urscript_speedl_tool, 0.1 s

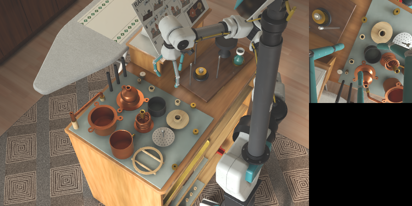R 19 1419 1154, 1 100 0, -67 1 -75, 95, tips 0 -54 199, 47 27 199, -47 27 199. Base. Camera 1615, -3 81 58, 100 4 0

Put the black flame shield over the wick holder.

speedl(in_tool([-0.027, 0.158, 0.145, 0.00, 0.00, 0.21]), a=5)
rq_move(116)
set_thumb([0.000, 0.000, 0.000])
set_index([0.000, 0.000, 0.000])
set_middle([0.000, 0.000, 0.000])
set_base([0.000, 0.000, 0.00])
